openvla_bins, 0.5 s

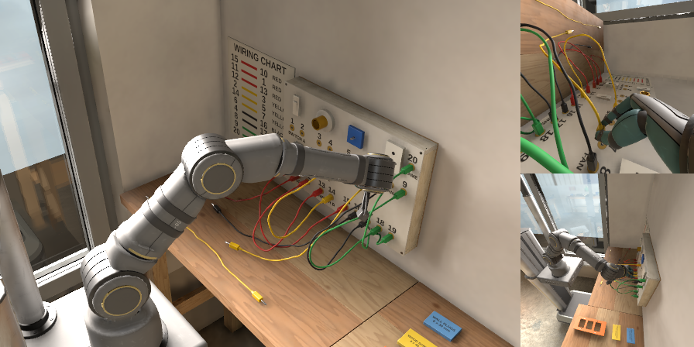R 233 25 1244, 52 32 79, -66 -43 61, 1, tips 12 29 104, 14 49 106, 5 38 52. Base. Camera 993, 0 -82 -57

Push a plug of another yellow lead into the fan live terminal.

127 128 130 128 128 128 0 128 128 128 128 128 128 128 128 128 128 128 128
